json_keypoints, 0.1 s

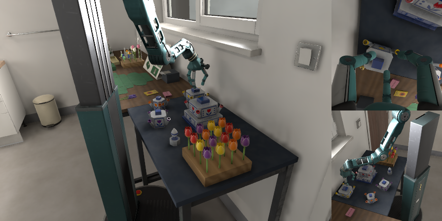R 325 401 133, 3 -2 -100, -98 -20 -3, 59, tips 0 -37 152, 32 19 152, -33 19 152. Base. Camera 242 -840 608, -8 88 -46, 100 6 -7
{"arm": {"points": [320.8, 403.7, 252.8, 363.3, 409.0, 134.0, 286.1, 393.1, 131.8], "thumb": [0.0, -37.4, 152.2], "index": [32.4, 18.7, 152.0], "middle": [-33.1, 19.1, 152.0]}, "base": [0.0, 0.0, 0.000]}

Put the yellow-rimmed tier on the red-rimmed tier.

{"arm": {"points": [321.3, 437.2, 242.2, 359.9, 449.7, 122.6, 285.7, 423.2, 121.8], "thumb": [0.0, -37.6, 152.2], "index": [32.4, 19.1, 151.9], "middle": [-33.1, 18.7, 152.0]}}
